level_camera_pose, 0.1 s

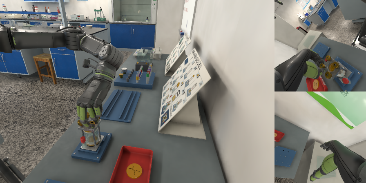R -297 43 42, 0 100 0, 90 0 -44, 96, tips 15 -12 123, 21 106 124, 4 106 125, -13 107 122, -28 104 102. L -140 334 403, 5 99 -13, 50 9 86, 9, tips 16 -35 124, 24 -61 126, 6 -57 125, -10 -41 57, -22 -41 52. Base. Camera 467, 1 48 88, 100 -1 0
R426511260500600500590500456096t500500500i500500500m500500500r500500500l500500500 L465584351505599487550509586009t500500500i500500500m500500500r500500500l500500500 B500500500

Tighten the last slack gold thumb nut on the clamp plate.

L465584351498599486583509555000t499488496i498510497m500507497r499499499l500499499
